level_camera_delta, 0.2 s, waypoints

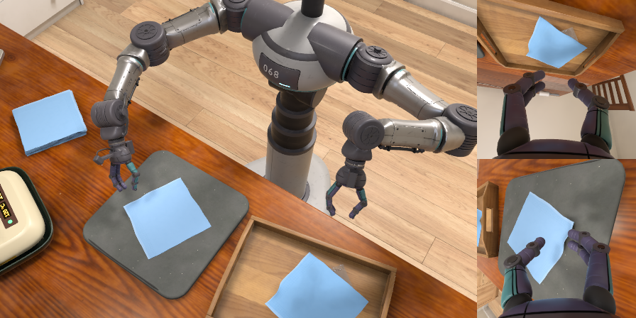R -269 933 567, 17 74 -65, -86 43 28, 26, tips 0 -19 96, 8 18 97, -8 18 97. L 197 835 445, -15 82 -56, 96 0 -27, 26, tips 0 19 96, 8 -18 97, -8 -18 97. Camera 1011, -1 82 57, 100 1 0

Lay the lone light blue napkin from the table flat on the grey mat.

R507484509500500500501t500500500i500499500m500500500 L500500500500500500501t500500500i500499499m500500500
